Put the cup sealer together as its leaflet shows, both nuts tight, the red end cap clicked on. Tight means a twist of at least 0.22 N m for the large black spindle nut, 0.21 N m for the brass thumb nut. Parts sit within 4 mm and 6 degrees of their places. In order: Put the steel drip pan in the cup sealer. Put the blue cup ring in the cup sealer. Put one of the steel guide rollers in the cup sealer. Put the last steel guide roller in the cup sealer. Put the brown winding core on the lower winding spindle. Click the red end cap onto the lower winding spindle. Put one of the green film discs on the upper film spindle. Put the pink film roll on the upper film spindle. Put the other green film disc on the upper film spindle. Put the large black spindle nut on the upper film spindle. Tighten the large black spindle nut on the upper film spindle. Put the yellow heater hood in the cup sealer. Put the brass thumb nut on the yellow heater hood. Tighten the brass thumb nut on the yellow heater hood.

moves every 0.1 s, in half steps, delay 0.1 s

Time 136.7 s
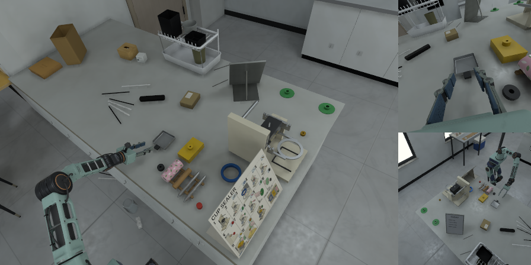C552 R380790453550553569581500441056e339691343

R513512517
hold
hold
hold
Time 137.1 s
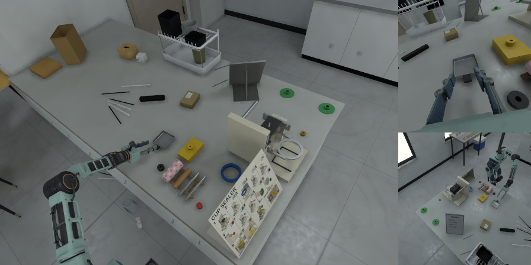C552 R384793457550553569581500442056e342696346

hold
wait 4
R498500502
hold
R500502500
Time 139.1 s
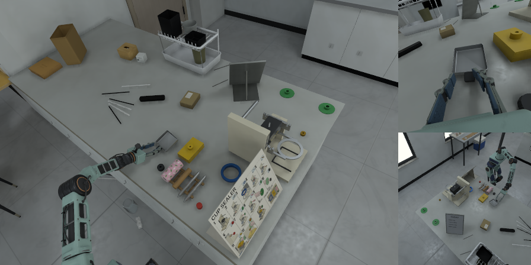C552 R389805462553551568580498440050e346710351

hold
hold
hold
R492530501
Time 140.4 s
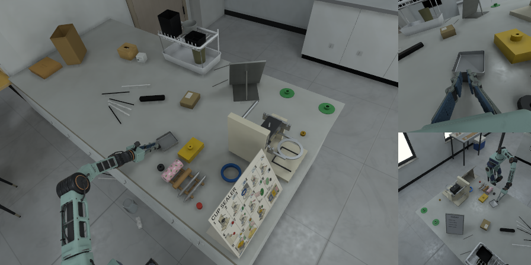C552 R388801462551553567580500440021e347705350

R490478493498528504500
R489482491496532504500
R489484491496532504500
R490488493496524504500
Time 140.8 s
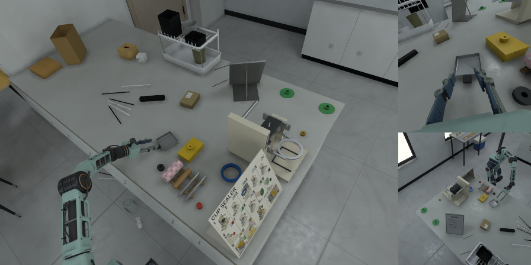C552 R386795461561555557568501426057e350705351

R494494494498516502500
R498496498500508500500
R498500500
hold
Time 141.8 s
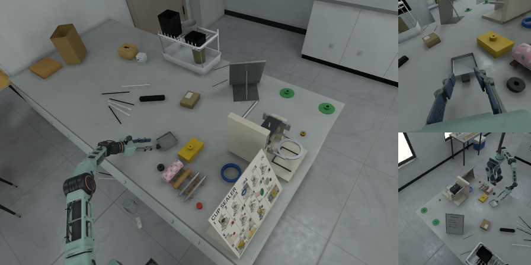C552 R384793460567557547557500418057e351709352

R515560521
R519556517
R517546511
R509532509
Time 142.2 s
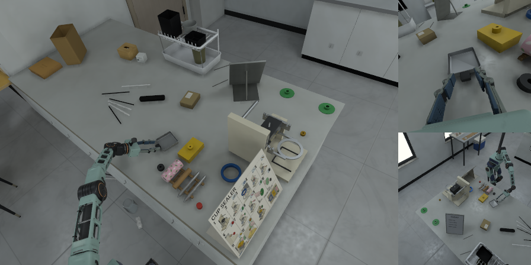C552 R388806464568558545555500417057e354728353

R506516504
hold
hold
R500500502500500500460
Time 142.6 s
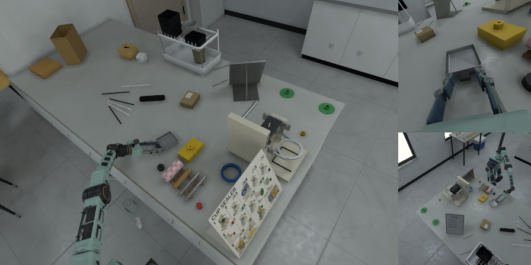C552 R389809465568557546556500417057e356735353

R500500502500500500460
R500502500500500500460
R500500500500500500466
hold
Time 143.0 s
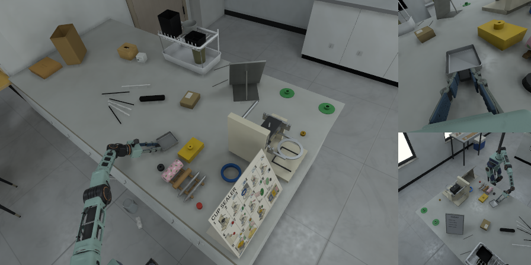C552 R389809465568557546556500417035e356736353

hold
hold
hold
R500474500
R500446500
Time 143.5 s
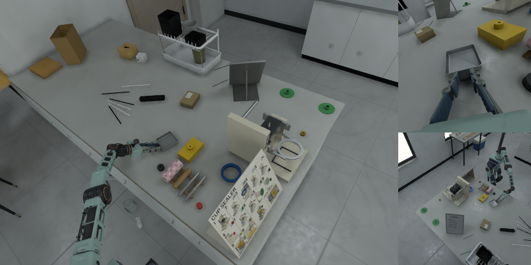C552 R389809465568557545556500417029e356737353

R500418498
R502408494
R504398492500500502500
R505396490e505396486
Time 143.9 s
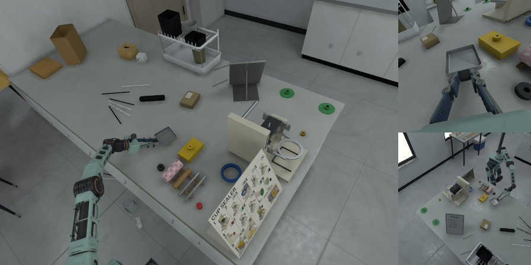C552 R389793465568558546556500417029e354717353

R505398488502502502500e511410487
R507396488
R507396486502502502500
R507396482504504504500
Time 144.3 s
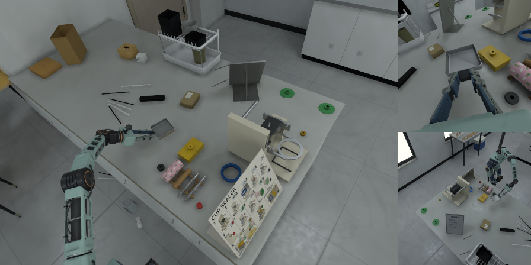C552 R390771462567558547556502417029e356695350

R509400479504506506500
R510400475505508508500
R510400473505510510500
R510400471505510510500
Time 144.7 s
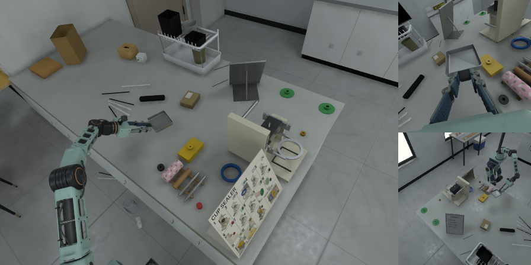C552 R392748458565560546553508415029e359677343

R512402469507512512500
R514406463509514515500
R517416457511516519500
R519430455513518521500
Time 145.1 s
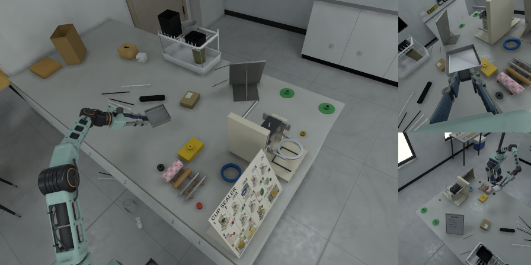C552 R394727450563564544544518412029e362664335

R516448465511516517500
R511468477505510510500
R505486488502506504500
hold
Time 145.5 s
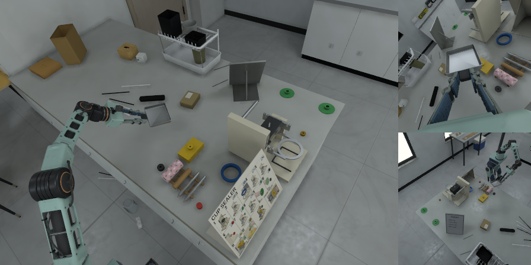C552 R398715443559569543532529410029e366655327

hold
hold
B499500500
B493499500
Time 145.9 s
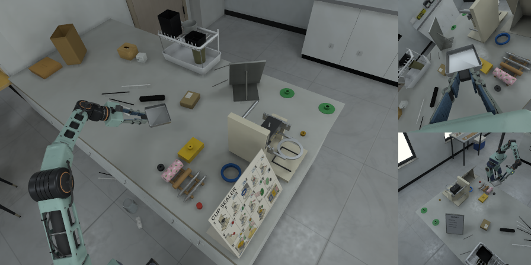C552 R398715442559569542530529409029e366654326

B484499500
B474498500
B465497500
R502498500502498500500 B458496499
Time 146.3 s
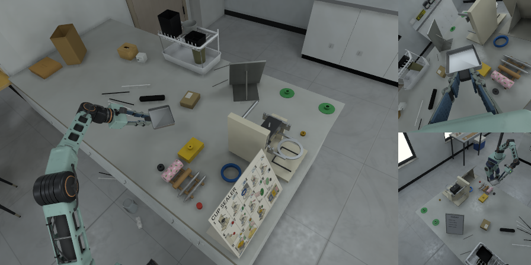C552 R404715438559569542530529409029e371655323

B451496499
R502498498 B446496500
B440495500
B437495499
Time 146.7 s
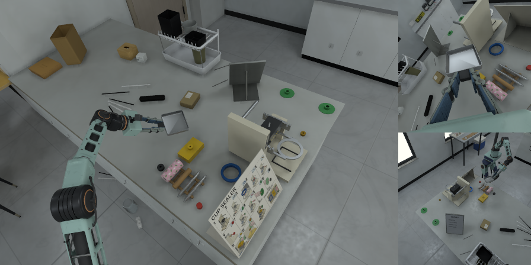C552 R423715425559569543531530410029e389654311

B434495499
B432494500
B432494500
B432494499
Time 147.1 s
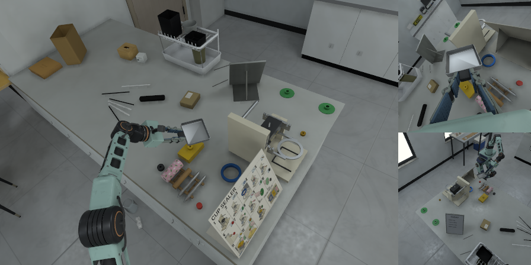C552 R448715409559569543531530410029e413654295

B433495499
B436495500
B439495500
B444495499
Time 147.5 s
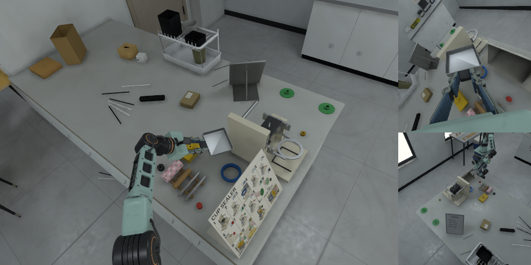C552 R473715393559569543530530410029e438654278

B450496499
B457497500
B464497500
B471497500
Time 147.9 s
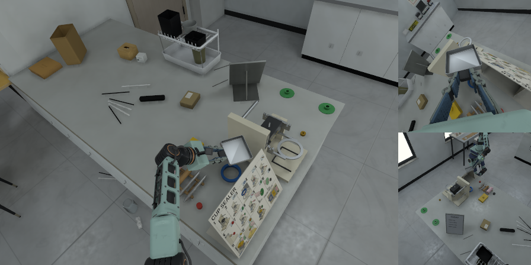C552 R491715381559569543530530410029e457654266

B479498500
B488499500
hold
B496496500
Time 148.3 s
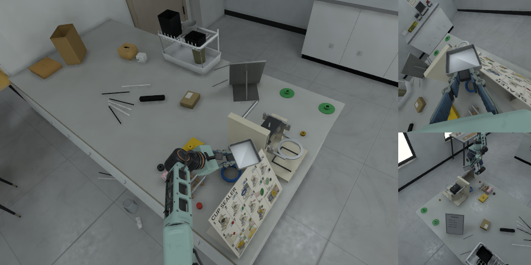C552 R498715376559569543530530410029e465654260

B491491500
B484485500
B479480500
B475475500
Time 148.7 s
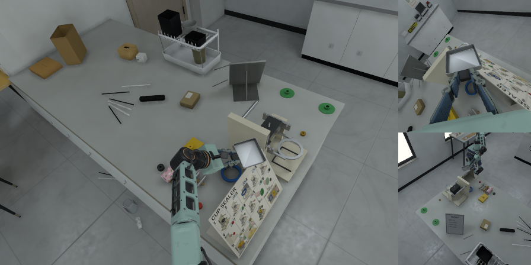C552 R504715377559569542530530409029e470654261

B471471500
B468469500
B465467500
B464465500
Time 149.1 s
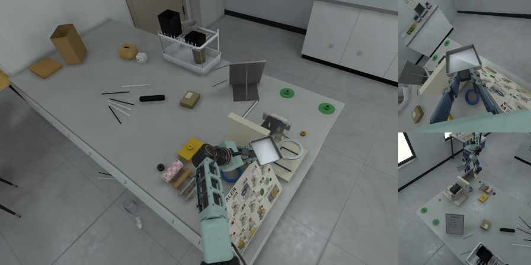C552 R522715379559569542530530409029e487654263

B464464500
B464464500
B465466501
B467468501
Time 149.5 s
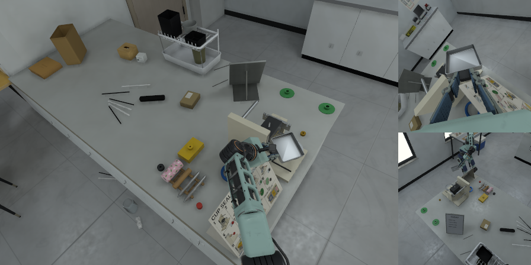C552 R545715381559569542530530409029e510654265

B469471500
B473474500
B478478500
B482483500
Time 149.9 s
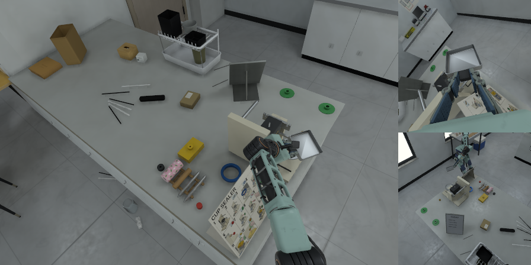C552 R562715383559569543530530410029e528654266

B488488500
B494494500
B498497500
B499495500
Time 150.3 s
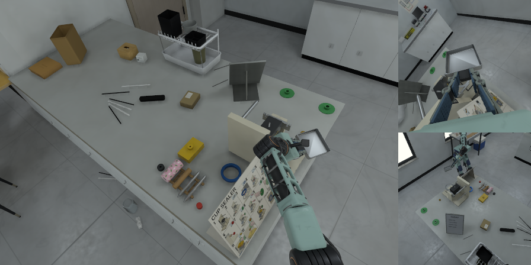C552 R569715384559569542530530410029e536654267

B497489499
B495482498
B493476498
B492472499
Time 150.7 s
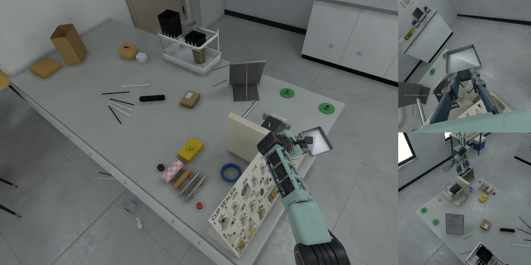C552 R572715386559569542530530409029e540654270

B491469498
B490467498
B490465498
B490466498
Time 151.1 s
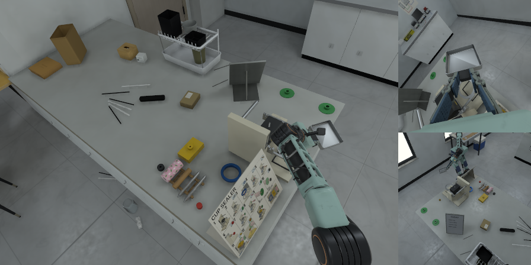C552 R587715395559569542530530409029e552654278

B490467497
B491470497
B493474498
B494478499
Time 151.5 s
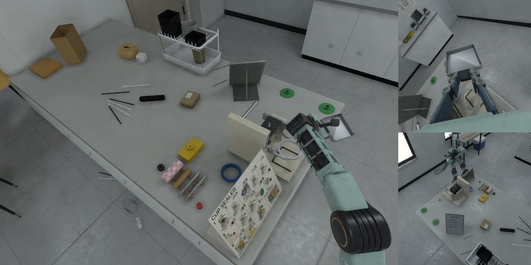C552 R600715403560569541529530409029e565654287

B495483499
B497489499
hold
hold
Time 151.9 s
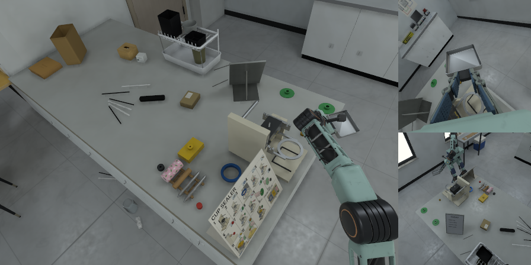C552 R606715407560569541529530409029e572654292

hold
hold
hold
hold
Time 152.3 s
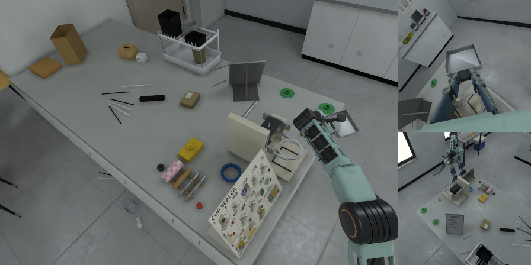C552 R606715407560569541529530409029e572654292

hold
R507496488504506506500
R513492477507512512500
R520488465511516519500
R525490459513520523500
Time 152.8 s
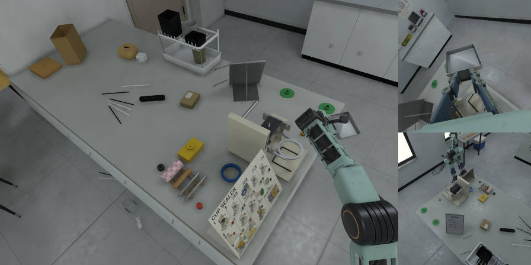C552 R607714405558570541523534409029e573652290

R525494459513524523500
R524498461513524523500
R524504463513524523500
R526508462513524523500
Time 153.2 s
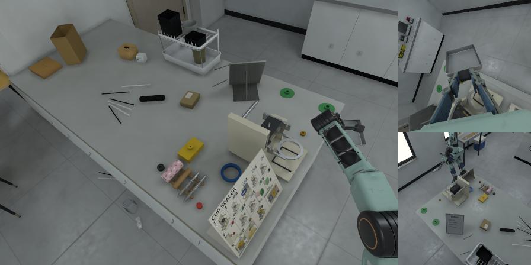C552 R612713396552576539501545411029e577646282

R524510465511524523500
R524514467511526523500
R522518469511526523500
R524520471511526523500
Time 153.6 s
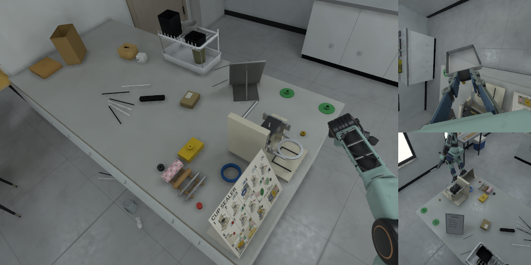C552 R617715389546581537479550416029e580643277

R522522473509524523500
R522524473509524523500
R522524473509526523500
R522526475509526523500
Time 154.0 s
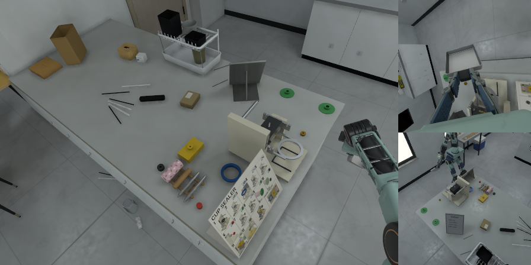C552 R623720382537586535452550428029e583641273

R521530479507526522500
R519530483507528522500
R517530483505528522500
R517532483505526522500
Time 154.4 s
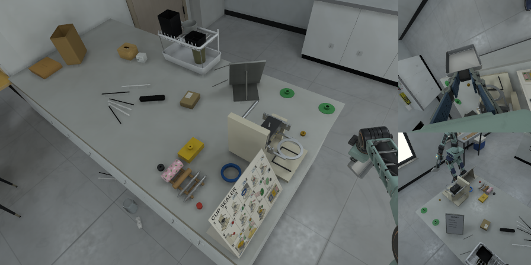C552 R627727378529590534430544443029e586641272

R517532485507526522500
R517532487507528522500
R517532485505528522500
R517530485505526520500
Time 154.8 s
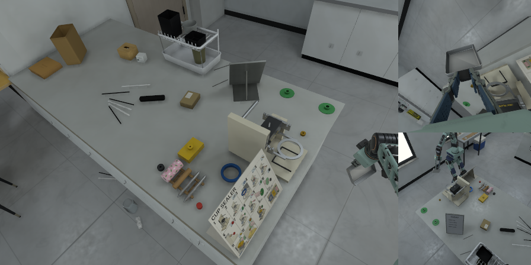C552 R631734374520593533413532462029e590642273

R517528485505526520500
R515528487505526520500
R513524489503520516500
R508514493503512510500
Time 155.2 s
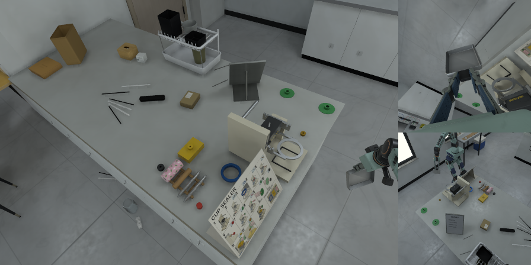C552 R634740372512594533404520479029e594643274

R502504496502506504500
hold
hold
hold
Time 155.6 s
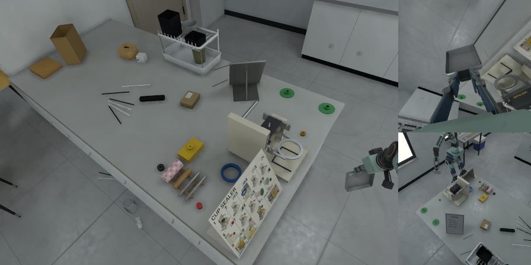C552 R636743370509594533402513487029e595643274

hold
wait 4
R504508498500508506500
R506518498501516514500
R508528499501522518500
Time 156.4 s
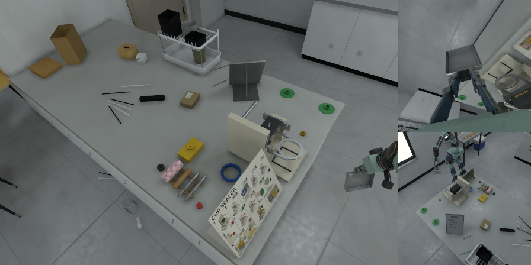C552 R636744370507594533401510491029e596643274

R508532497501526522500
R508532497501530522500
R508534497500530524500
R508534499500528524500
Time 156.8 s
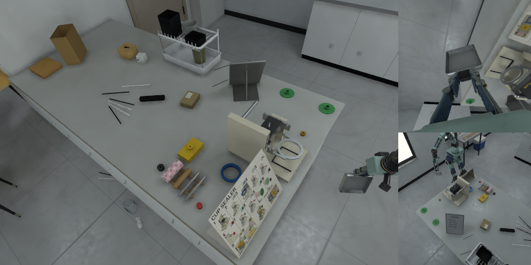C552 R638751370498594533401494512029e600646277

R506532498500528524500
R504530500501530522500
R502530504499530522500
R502530506496528524500
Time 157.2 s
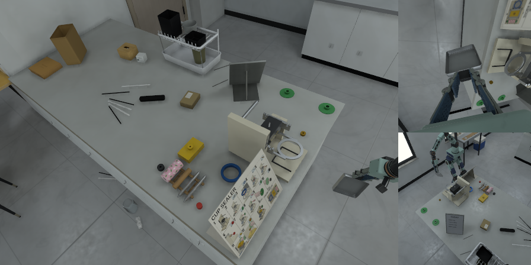C552 R639758370489593534409477534029e606650280

R500530506496528524500
R497530508496528524500
R497528508496528524500
R497528508496528524500
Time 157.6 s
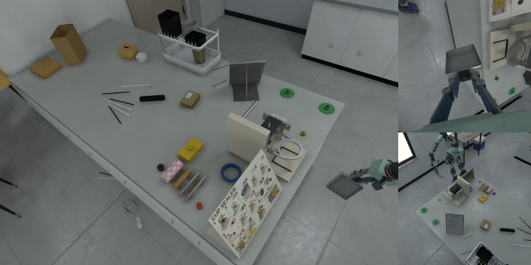C552 R639765371479591535424463553029e611655284

R497528510496530524500
R497528510494530524500
R495526512494528526500
R491524515494526526500
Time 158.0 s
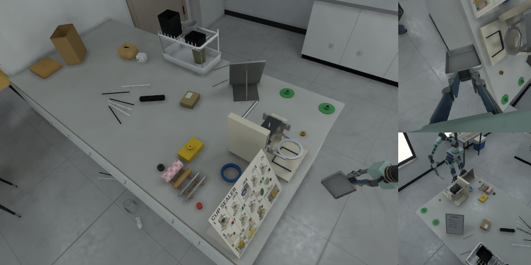C552 R638770373472589537442454567029e615661288

R487524517492526524500
R485522519491528523500
R485522519492528526500
R485522519492526526500
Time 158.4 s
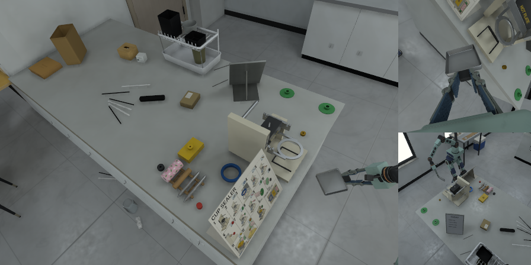C552 R636775377463585538467450580029e619667292

R487520519492526526500
R485520519490526525500
R485520521490526525500
R481520523490526525500
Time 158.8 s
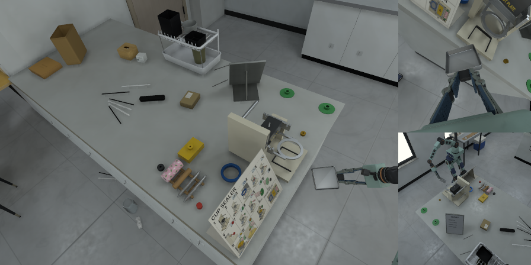C552 R632780382455579541494452587029e622674295

R478518525490526525500
R474514526490524525500
R470514530488524525500
R468512530488522527500
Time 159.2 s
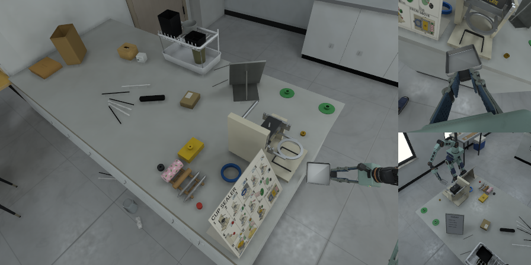C552 R627784388447573544523462590029e623681298

R470512530488522527500
R470512532488524527500
R468510532486524527500
R470510532486522527500
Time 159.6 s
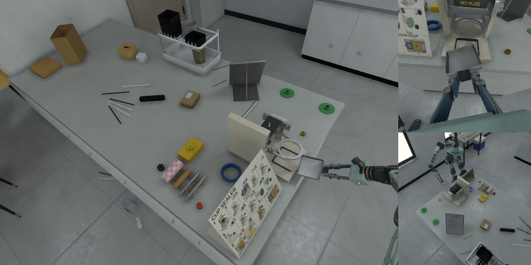C552 R620787395441566547545478587029e624688302

R470514532488522525500
R464522536491522523500
R458530537491520521500
R464534530495510514500
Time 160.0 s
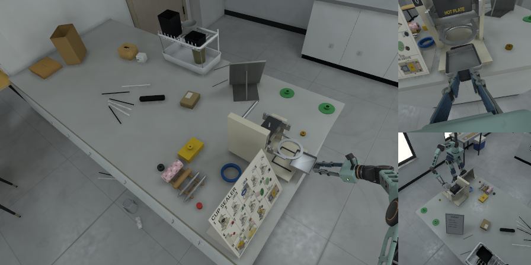C552 R612791402437559551561496579029e623696305

R475530522
R489516511500502500500
R496506504
hold
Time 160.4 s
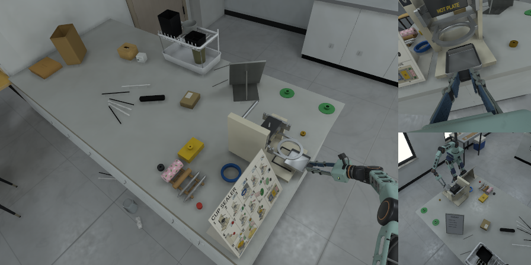C552 R608797407437557552563500577029e622703308

hold
hold
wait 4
R492504507500498502500
R481510515
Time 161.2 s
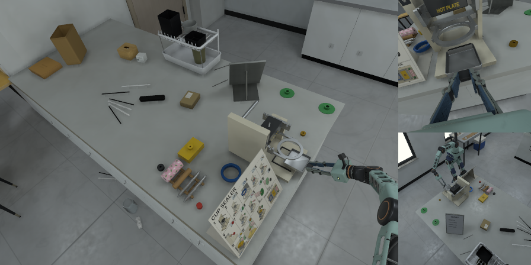C552 R608797407437557552563500577029e621702308

R479516517
R481516515
R483516513
R481510515
